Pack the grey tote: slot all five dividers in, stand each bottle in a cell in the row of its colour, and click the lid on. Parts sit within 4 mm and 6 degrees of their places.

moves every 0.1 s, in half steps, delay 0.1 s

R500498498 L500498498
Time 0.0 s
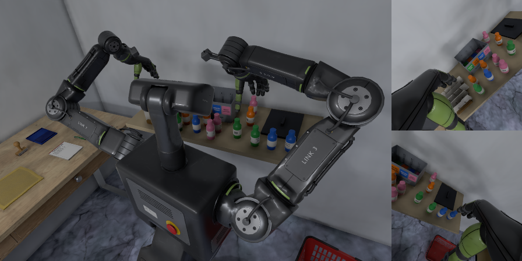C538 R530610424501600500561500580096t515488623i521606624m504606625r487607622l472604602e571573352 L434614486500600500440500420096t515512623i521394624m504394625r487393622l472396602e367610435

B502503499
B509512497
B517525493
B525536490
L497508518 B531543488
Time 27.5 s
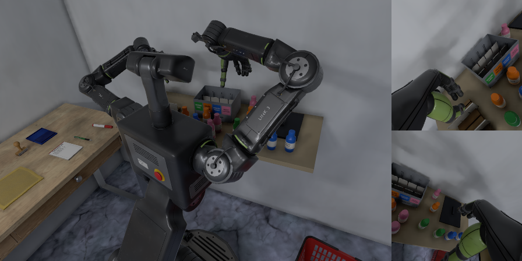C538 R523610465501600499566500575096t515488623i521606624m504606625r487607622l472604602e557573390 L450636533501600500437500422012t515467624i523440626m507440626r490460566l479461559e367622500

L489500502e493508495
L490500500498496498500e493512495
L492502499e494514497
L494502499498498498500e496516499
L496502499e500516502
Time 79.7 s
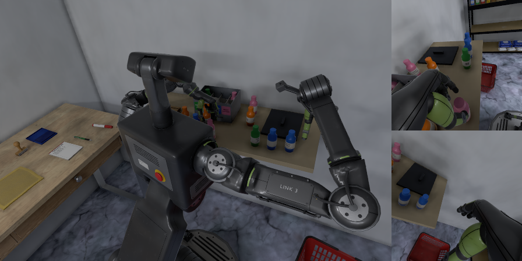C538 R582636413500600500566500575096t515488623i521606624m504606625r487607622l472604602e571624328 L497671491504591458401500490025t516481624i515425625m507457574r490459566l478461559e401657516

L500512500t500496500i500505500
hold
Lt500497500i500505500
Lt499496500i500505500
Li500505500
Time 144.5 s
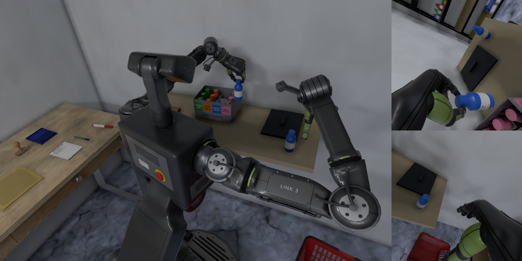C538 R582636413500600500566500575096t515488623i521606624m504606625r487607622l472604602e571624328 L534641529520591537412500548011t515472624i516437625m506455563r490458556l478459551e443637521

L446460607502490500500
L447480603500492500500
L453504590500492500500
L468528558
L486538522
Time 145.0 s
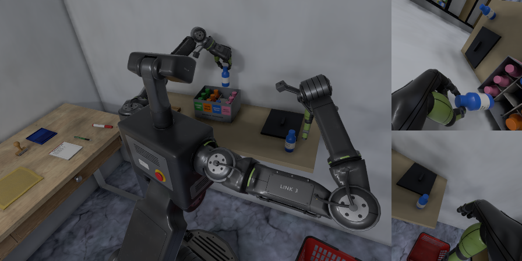C538 R582635413500600500566500575096t515488623i521606624m504606625r487607622l472604602e571624328 L520638556517591538409500541011t515472624i516437625m506455563r490457556l478458550e435633523

L495526503
hold
L498496498
hold
L498500500
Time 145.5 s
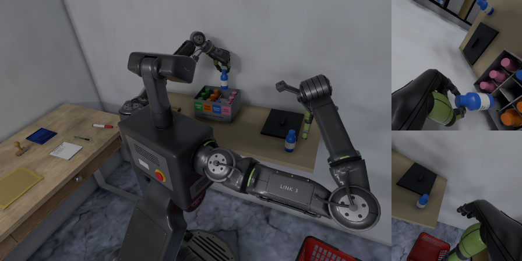C538 R582636413500600500566500575096t515488623i521606624m504606625r487607622l472604602e571624328 L520642556517591539409500541011t515472624i516437625m506455563r490457556l478458550e434635523

L500506500498500500500t503484496
L500514500494500497500
L500532498
L498552498
L496570499
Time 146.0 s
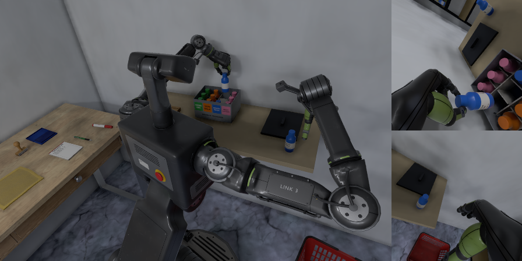C538 R582636413500600500566500575096t515488623i521606624m504606625r487607622l472604602e571624328 L521649556518591536409502541011t516472624i516437625m506455563r490457556l478458550e433640523

L496578499
L498580500e481538495
L498572498e485530495
L498554498
L498536498
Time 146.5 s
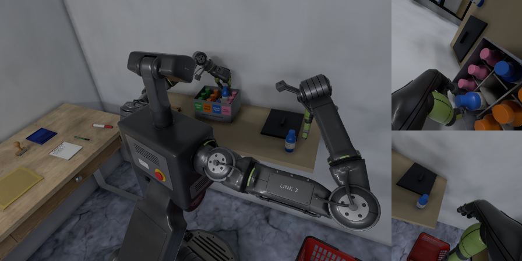C538 R582635413500600500566500575096t515488623i521606624m504606625r487607622l472604602e571624327 L521669556518591536409501541011t516472624i516437625m506455563r490457556l478458550e428650522

L498516500
hold
hold
hold
L496500499
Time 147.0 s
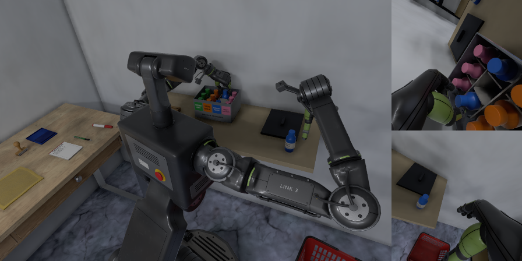C538 R582636413500600500566500575096t515488623i521606624m504606625r487607622l472604602e571624327 L521672556518591537409501541011t516472624i516437625m506455563r490457556l478458550e428651521

L496504501
L496506501
L496506499t500487496i501512496
Lt500496499i500504499
Lt500501500i500499500
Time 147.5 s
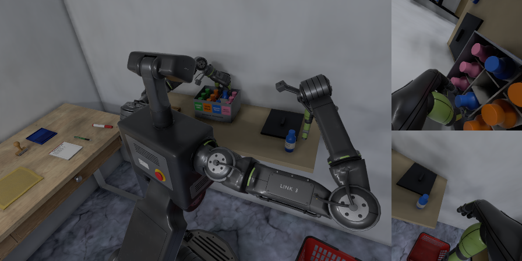C538 R582636413500600500566500575096t515488623i521606624m504606625r487607622l472604602e571624327 L520673557518591537409502541012t516472624i516437625m506455563r490457556l478458550e427652521

L498500500t501503500i501497500
Lt501503500i501497500
Li500498500
L498494500t500501500
L498470500
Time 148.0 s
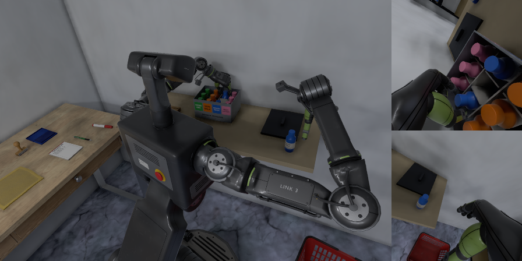C538 R582636413500600500566500575096t515488623i521606624m504606625r487607622l472604602e571624327 L520674557518591536409501541017t517476624i516433625m506455563r490457556l478458550e427652521

L501448492498500500500t500505500i500493500m500501502r500501502l500501501
L523450459494498499500t499506500i500492500m500502506r500502504l500501503
L547466424490496500500i499493500m500502507r500501503l501502506
L560482402488494500500m500501507r500501506l501501504
L568494389486494498500m500500505
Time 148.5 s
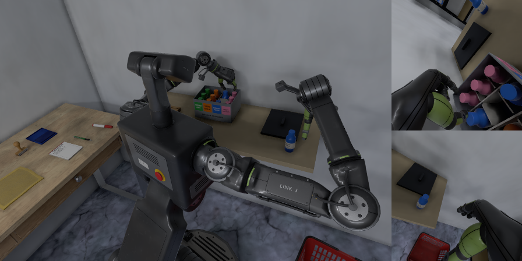C538 R582635413500600500566500575096t515488623i521606624m504606625r487607622l472604602e571624327 L527664546517593532408504539025t516481624i515425625m506457569r490459559l478460555e432648522

L569500387484492497500m500500504r500500504l500500502
L569502387484492497500r500500502e557504487
L568500389484494497500r500500502
L568500391485494495500l501500502
L568500391485492495500r500500502
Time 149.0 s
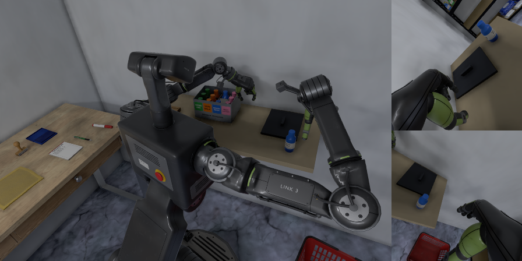C538 R582636413500600500566500575096t515488623i521606624m504606625r487607622l472604602e571624328 L547665516517596520406510532026t516482624i515425625m506457574r490459564l478460557e447650518

L568502389484492497500r500501501
L568500391486494498500l500501501
L568500391486494498500
L566500391484492497500
L566500389485492495500
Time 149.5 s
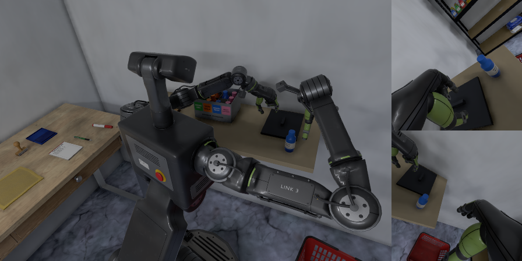C538 R582636413500600500566500575096t515488623i521606624m504606625r487607622l472604602e571624328 L567666486518598508404516523026t516482624i515425625m506457574r490460566l478461559e466652509

L566500393486494496500e565488446
L560502402486494498500e556464456
L542510428490496498500e537464472
L523520457494498497500e521478485
L509514483496498497500e507490495
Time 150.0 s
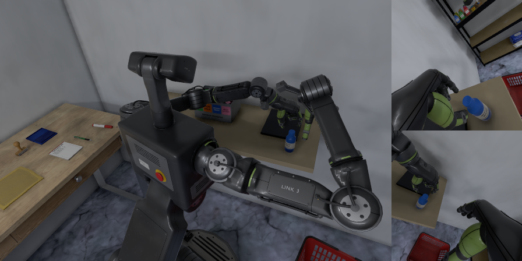C538 R582636412500600500566500575096t515488623i521606624m504606625r487607622l472604602e571623328 L583668461520598498403520516026t516482624i515425625m506457574r490460566l478461559e482647496

Le503500496
L496496501
hold
L498500502
L498510500e500500500
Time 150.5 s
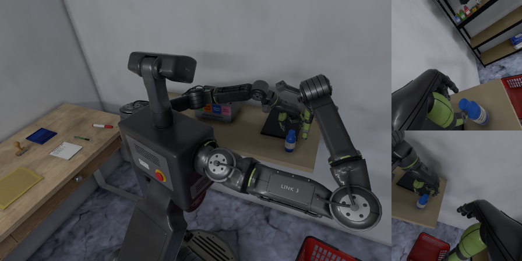C538 R582636413500600500566500575096t515488623i521606624m504606625r487607622l472604602e571623328 L584669460521598497403521515026t516482624i515425625m506457574r490460566l478461559e483646496

L498520500t499496500i500504500e500496502
L498522502t500496500i501505500e500496502
L498518502t500496500i500505500e500496502
Lt500496500i500505500
Li500505500
